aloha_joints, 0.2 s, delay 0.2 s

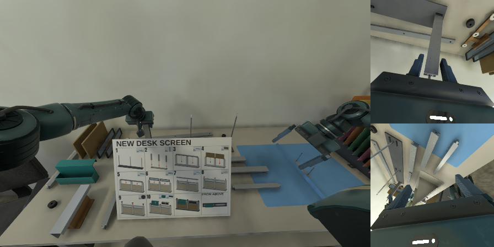R joints 60 104 -73 95 -51 71 46, 332 -499 202, 21 49 -85, -86 -33 -40, 110. L joints 97 0 -121 48 94 -44 -141, 699 4 181, 54 -14 -83, 26 97 0, 42. Torso joints 414. Base. Head -17 35. Camera 113 -26 579, 78 -24 -57, -29 -96 0
[1.685, 0.006, -2.104, 0.843, 1.643, -0.759, -2.455, 0.38, 1.048, 1.823, -1.281, 1.656, -0.888, 1.247, 0.803, 1.00, 0.414, 0.000, 0.000, 0.000, -0.299, 0.612]

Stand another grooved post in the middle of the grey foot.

[1.686, 0.007, -2.103, 0.845, 1.643, -0.760, -2.455, 0.38, 1.248, 1.652, -1.553, 1.428, -0.873, 1.273, 1.149, 1.00, 0.414, 0.000, 0.000, 0.000, -0.299, 0.612]
